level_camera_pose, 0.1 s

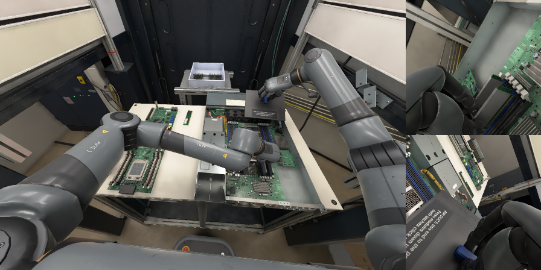R 308 372 575, -2 90 43, -100 -5 7, 9, tips 17 34 123, 25 59 125, 6 59 124, -14 43 56. L 254 491 303, 14 92 37, -99 10 13, 0, tips 16 -40 123, 24 -54 124, 6 -54 124, -13 -40 60. Base. Camera 535, 0 74 67, 100 0 0
R577593394498590543400495507009t500500500i500500500m500500500r500500500 L563623326514592537401510513000t500500500i500500500m500500500r500500500 B500500500

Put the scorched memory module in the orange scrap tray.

R577593394498590543400494507000t501514495i500493498m500494497 L563620326514592537401510513000t504476489i499512495m500512494r500500498
